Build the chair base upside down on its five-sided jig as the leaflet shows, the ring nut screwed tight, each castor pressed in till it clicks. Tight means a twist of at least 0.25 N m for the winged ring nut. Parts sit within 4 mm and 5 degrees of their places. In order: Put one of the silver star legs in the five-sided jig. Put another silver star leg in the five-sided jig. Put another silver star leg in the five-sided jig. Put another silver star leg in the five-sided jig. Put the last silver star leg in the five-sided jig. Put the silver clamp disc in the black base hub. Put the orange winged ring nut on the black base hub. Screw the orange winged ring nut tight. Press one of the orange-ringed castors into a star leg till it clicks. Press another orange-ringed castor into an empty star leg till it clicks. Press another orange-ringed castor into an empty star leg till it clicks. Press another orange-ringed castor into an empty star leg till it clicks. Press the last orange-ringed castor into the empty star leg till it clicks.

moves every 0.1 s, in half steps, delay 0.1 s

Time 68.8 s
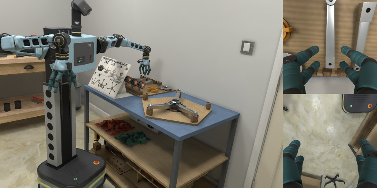C518 R412590533500600500547500588112t519434631i519566631m481566631r481434631e337547543 L518630802500600499438501578042t519529631i519471631m481471631r481529631e453555768

L498586499
L500580500
L500570500
L497556501
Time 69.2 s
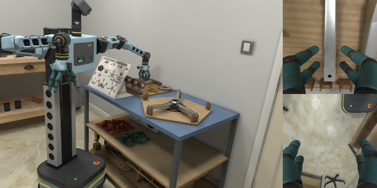C518 R412590533500600500547500588112t519434631i519566631m481566631r481434631e337547543 L518644802500600499438501578042t519529631i519471631m481471631r481529631e458559766

L497544501
L497530501
L497520501
hold
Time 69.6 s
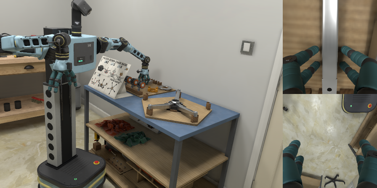C518 R412590533500600500547500588112t519434631i519566631m481566631r481434631e337547543 L518652803500600499438501578042t519529631i519471631m481471631r481529631e463562764

hold
hold
hold
Lt500488500i500512500m500512500r500488500
hold
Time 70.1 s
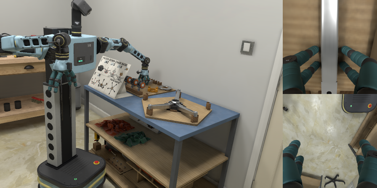C518 R412590533500600500547500588112t519434631i519566631m481566631r481434631e337547543 L518654803500600499438501578042t519529631i519471631m481471631r481529631e464563763

Lt500489500i500511500m500511500r500489500
Lt500497498i500506497m500508497r500493497
Lt500489495i500519492m500520491r500481492
Lt500481491i500530485m500532484r500470485
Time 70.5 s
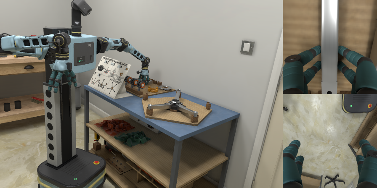C518 R412590533500600500547500588112t519434631i519566631m481566631r481434631e337547543 L518654803500600499438501578027t519521631i519478631m481478632r481522632e464563763

L498494499t500480491i500531485m500532484r500468484
L498490499i500530485
L498478499
L498464499t500482492
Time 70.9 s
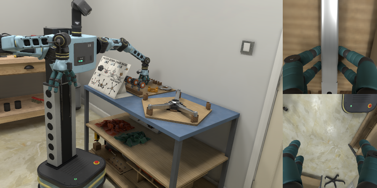C518 R412590533500600500547500588112t519434631i519566631m481566631r481434631e337547543 L518653803500600499438501578024t519520630i519479630m481479631r481521631e463562764

L498448499
L498432499
L498430499
L496438498
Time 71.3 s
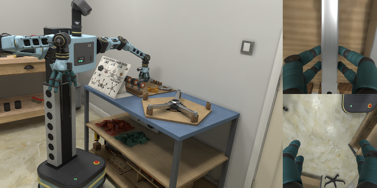C518 R412590533500600500547500588112t519434631i519566631m481566631r481434631e337547543 L518646803500600499438500578024t519520630i519480630m481479631r481521631e460560765

L496456498
L498474499
L498486499
hold
